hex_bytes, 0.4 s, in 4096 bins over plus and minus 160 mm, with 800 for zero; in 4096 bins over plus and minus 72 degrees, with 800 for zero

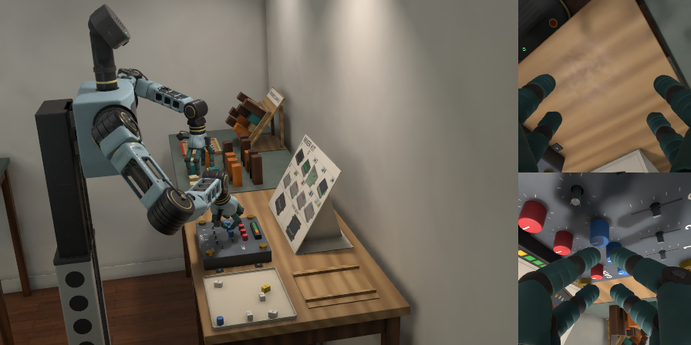R -130 810 1795, 12 83 55, -98 0 22, 7, tips 19 -11 131, 19 12 131, -19 13 131, -19 -13 131. L -252 746 2149, 0 100 0, 44 0 90, 80, tips 19 48 131, 19 -48 131, -19 -47 131, -19 47 131. Base. Camera 902, -2 34 94, 100 4 0

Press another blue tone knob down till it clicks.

81B814826800800800FFF8008398018007C18018007BB80080084680080080080080080080047F800800800800800800800800800800800800800800800
